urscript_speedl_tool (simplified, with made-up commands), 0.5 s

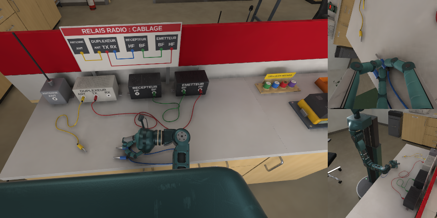R -159 634 285, -78 63 1, 63 78 -1, 10, tips 0 -11 150, 13 7 151, -13 8 152. Base. Head 86 52. Camera 653, 0 79 61, 100 0 0

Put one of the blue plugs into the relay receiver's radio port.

speedl(in_tool([0.021, -0.062, -0.050, 0.00, 0.00, 0.00]), a=5)
rq_move(255)
set_thumb([0.000, 0.000, 0.000])
set_index([0.000, 0.000, 0.000])
set_middle([0.000, 0.000, 0.000])
set_base([0.000, 0.000, 0.000])
set_head([0.00, 0.00])
